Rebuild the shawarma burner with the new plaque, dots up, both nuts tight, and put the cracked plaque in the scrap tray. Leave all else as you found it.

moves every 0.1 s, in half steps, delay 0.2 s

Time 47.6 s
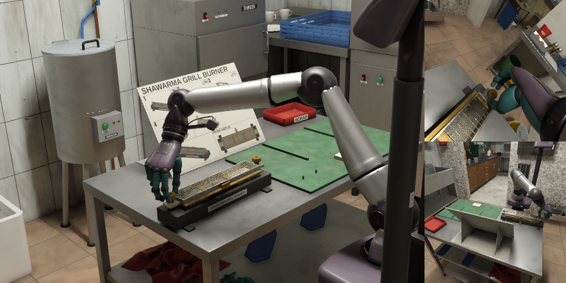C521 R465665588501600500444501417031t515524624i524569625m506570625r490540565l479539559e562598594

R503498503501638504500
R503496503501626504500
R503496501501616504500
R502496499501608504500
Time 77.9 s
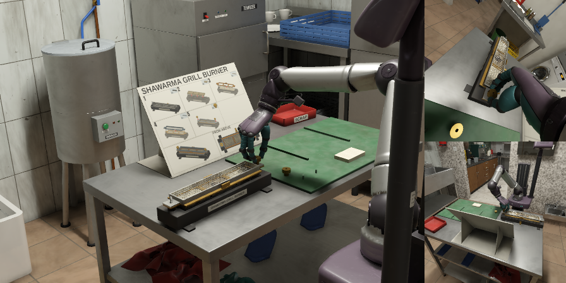C521 R525665644500600501420500439018t515529624i524561625m506562625r490543556l478542551e611602609

R503500501497480499500t500497500i500503500m500503500
Rt499495500i499506500m500506500
Ri499507499m500506500r500499502l500499501
Rt500498500r500498506l501498505
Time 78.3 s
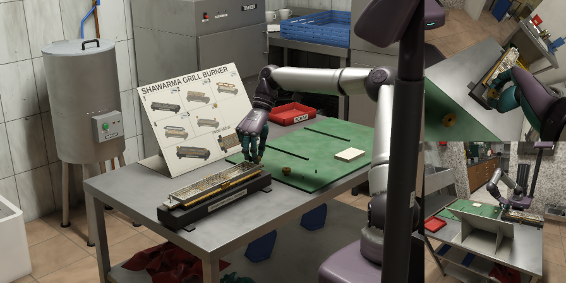C521 R525665645500600500441500419022t516527624i524564626m506564625r490543556l478542551e607607614

R501498497i500502500r500499504l500499504
Rm501500500r500497504l501499506
Rr500499505
Rl501499504
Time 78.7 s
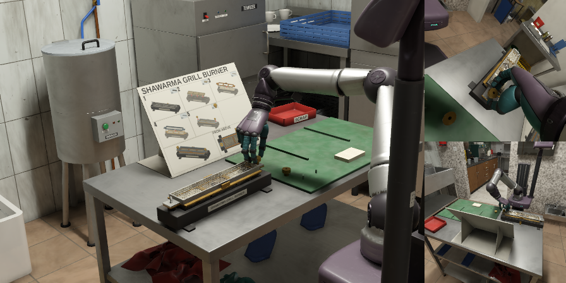C521 R525665645500600500443500418032t515523624i523571625m506570625r490541560l478540554e606607615

R501498497r500501503l500500502
Rl500500501
Rr500500501
R499498498
